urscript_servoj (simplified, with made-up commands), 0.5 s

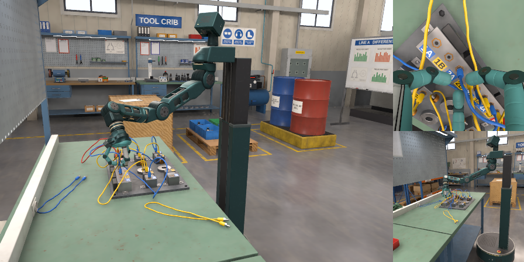R joints -29 59 45 40 -99 102, 549 343 950, 0 -1 -100, 43 -90 0, 25, tips 0 -21 137, 18 10 137, -18 10 136. Torso joints 662. Base. Camera 570 1611 1414, -27 -93 -24, -96 27 2
servoj([-0.5114, 1.0352, 0.7782, 0.7024, -1.7206, 1.7774])
rq_move(212)
set_thumb([0.000, -0.021, 0.137])
set_index([0.018, 0.010, 0.137])
set_middle([-0.018, 0.010, 0.136])
set_torso([0.662])
set_base([0.000, 0.000, 0.0000])

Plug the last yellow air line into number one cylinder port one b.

servoj([-0.5117, 1.0343, 0.7726, 0.7019, -1.7160, 1.7739])
rq_move(213)
set_index([0.017, 0.011, 0.136])
set_middle([-0.017, 0.011, 0.137])
set_torso([0.716])
set_base([0.000, 0.000, -0.0005])
